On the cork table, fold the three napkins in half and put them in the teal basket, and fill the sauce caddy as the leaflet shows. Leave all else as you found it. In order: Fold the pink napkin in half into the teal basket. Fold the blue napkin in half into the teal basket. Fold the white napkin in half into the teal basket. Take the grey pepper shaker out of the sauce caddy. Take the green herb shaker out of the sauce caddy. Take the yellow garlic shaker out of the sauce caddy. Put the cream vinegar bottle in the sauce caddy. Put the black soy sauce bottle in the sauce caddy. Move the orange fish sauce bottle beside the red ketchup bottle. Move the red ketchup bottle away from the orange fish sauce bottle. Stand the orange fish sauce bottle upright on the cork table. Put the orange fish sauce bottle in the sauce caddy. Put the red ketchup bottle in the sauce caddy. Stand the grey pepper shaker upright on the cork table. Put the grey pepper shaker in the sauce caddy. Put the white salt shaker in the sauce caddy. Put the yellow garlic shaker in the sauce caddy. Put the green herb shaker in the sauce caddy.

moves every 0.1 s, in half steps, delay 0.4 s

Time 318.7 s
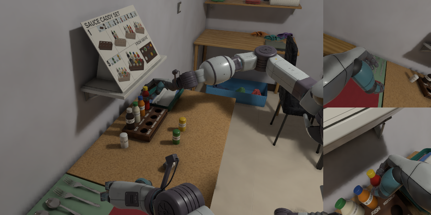C532 R482664538425554462455501589036t521528653i530584654m505585654e643620562 L476647371492567574599499512064t522485653i530400655m505400654e581636247

R500508500
R500508500
R501508499t500514497
R500508500
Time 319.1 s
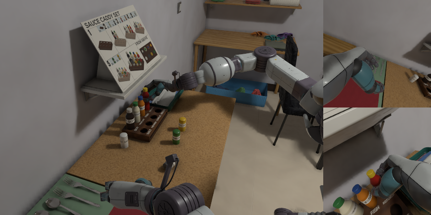C532 R482666538425554462455501589036t521528653i530584654m505585654e643621562 L476647371492567574599499512064t522485653i530400655m505400654e581636247

R500508500
R500508500
R501508499
R500508500
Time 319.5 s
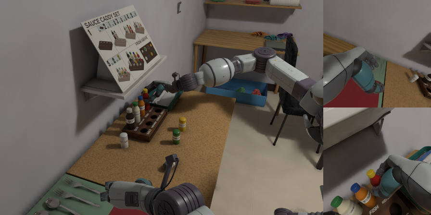C532 R482668538425554462455501589036t521528653i530584654m505585654e643622562 L476647371492567574599499512064t522485653i530400655m505400654e581636247

R500508500
R500508500
R501512501
R500500500
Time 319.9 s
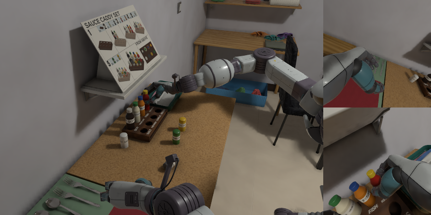C532 R482670538425554462455501589036t521528653i530584654m505585654e643623562 L476647371492567574599499512064t522485653i530400655m505400654e581636247

hold
hold
R500500500
hold
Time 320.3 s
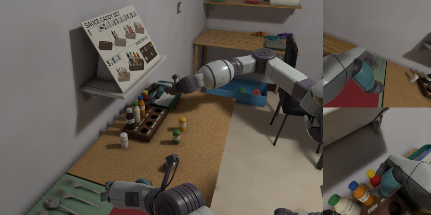C532 R482670538425554462455500589036t521528653i530584654m506585654e643624562 L476646371492567574599500512064t522485653i530400655m505400654e581636247

hold
Rt500509499i500495499m500497499
Rt500502500i500499500m500499500
Rt500499500i500501500m500501500
hold
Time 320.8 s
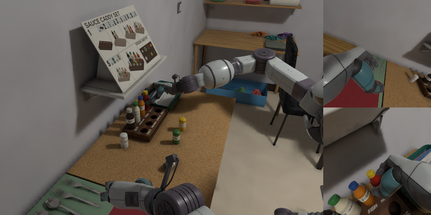C532 R482670538425554462455501589036t521528653i530584654m505585654e643624562 L476647371492567574599499512064t522485653i530400655m505400654e581636247

Rt500499500i500501500m500501500
Ri500501500m500501500
Rt500497500i500504500m500504500
Rt500493500i500509500m500508500
Rt500491500i500511500m500511500
Ri500510500m500509500
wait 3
